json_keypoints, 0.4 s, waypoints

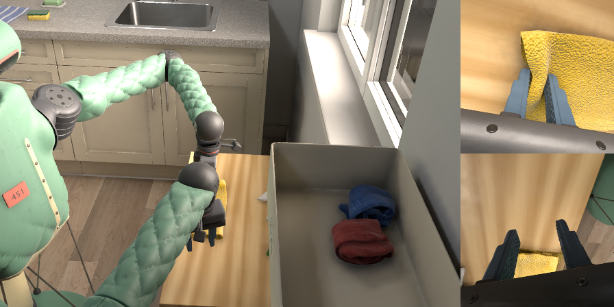R 606 21 112, -4 13 -99, -83 -56 -4, 44. L 509 355 17, 2 -7 -100, 28 -96 7, 19. Camera 897 -750 933, -23 79 -56, 96 29 3
{"right": {"points": [610.5, 4.8, 231.3, 632.8, 38.5, 113.8, 579.5, 2.6, 111.0]}, "left": {"points": [507.5, 362.5, 136.6, 514.9, 335.8, 18.2, 503.9, 373.3, 15.5]}}

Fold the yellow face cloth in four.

{"right": {"points": [610.5, 4.9, 231.5, 632.8, 38.7, 114.0, 579.5, 2.7, 111.2]}, "left": {"points": [509.3, 353.3, 132.9, 515.0, 332.5, 14.2, 507.6, 357.6, 12.3]}}
